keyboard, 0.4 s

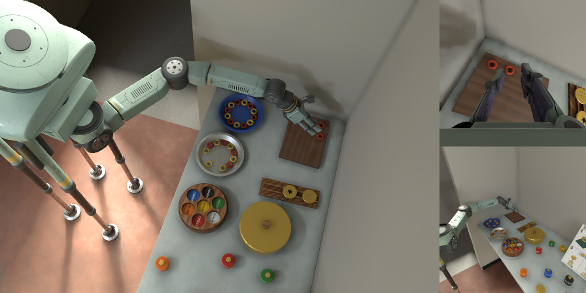R 374 1382 766, 69 70 -18, 1 -25 -97, 33. Base. Camera 1473, 1 90 44, 100 -1 0

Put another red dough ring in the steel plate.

> d22 f21 s2 i1 q4 l1
